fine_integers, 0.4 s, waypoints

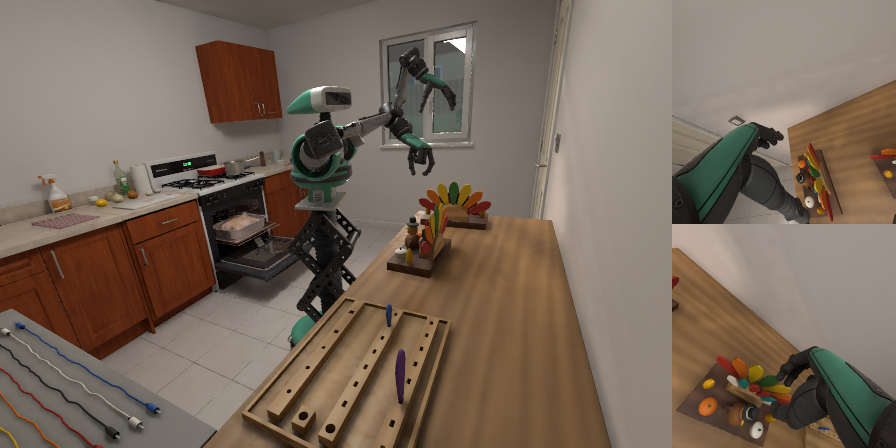R 427 -266 1187, -4 -16 -99, 93 -38 2, 28, tips 15 25 125, 24 69 125, 6 68 125, -10 40 66, -22 39 60. L 491 -40 1394, 0 0 -100, -100 0 0, 96, tips 15 12 123, 21 -106 124, 4 -106 125, -13 -107 122, -28 -104 102. Base. Camera 423 -1414 1402, -25 91 -33, 97 24 -8
42705,-26566,118711,25136,16897,-1907,2836,1460,2505,12464,2406,6852,12502,621,6831,12527,-1019,4016,6572,-2168,3870,5972,49061,-4017,139406,22186,-22187,5,9600,1509,1200,12308,2108,-10568,12423,399,-10623,12529,-1252,-10688,12155,-2814,-10439,10221,0,0,0

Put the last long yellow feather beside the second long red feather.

done
